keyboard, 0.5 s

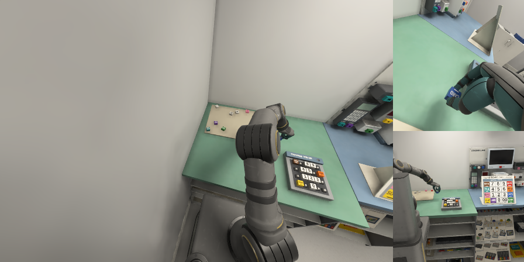R 443 552 421, 7 97 21, 92 2 -39, 7, tips 13 26 104, 13 54 105, 5 37 53. Base. Camera 638, 0 77 64, 100 0 0

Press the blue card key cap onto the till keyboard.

> d68 f1 s119 e45 x7
